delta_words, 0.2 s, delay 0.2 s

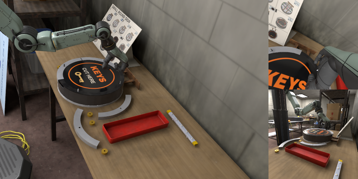R 10 777 1202, -16 99 -2, 94 16 29, 26, tips 22 25 129, 22 88 131, 8 53 89, -13 49 80. Base. Camera 908, 9 59 80, 99 -16 0

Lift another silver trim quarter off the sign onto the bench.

R left 27 up 4 away 76 ccw 24 tipright 1t500500500i500501500m500500500r500500499 B500500500
